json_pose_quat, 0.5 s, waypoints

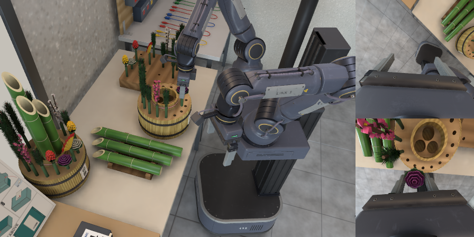R 366 -15 257, 4 -1 -100, -17 -98 0, 51. L 296 404 432, 3 1 -100, 26 -97 0, 110. Base. Camera 465 936 1142, -6 -67 -74, -100 5 3
{"right": {"position": [0.366, -0.015, 0.257], "rotation": [0.002, 0.996, -0.087, 0.018], "gripper": 0.051}, "left": {"position": [0.296, 0.404, 0.432], "rotation": [0.002, -0.991, -0.130, -0.016], "gripper": 0.110}, "base": [0.000, 0.000, 0.000]}

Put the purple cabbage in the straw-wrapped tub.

{"right": {"position": [0.365, -0.014, 0.207], "gripper": 0.049}}
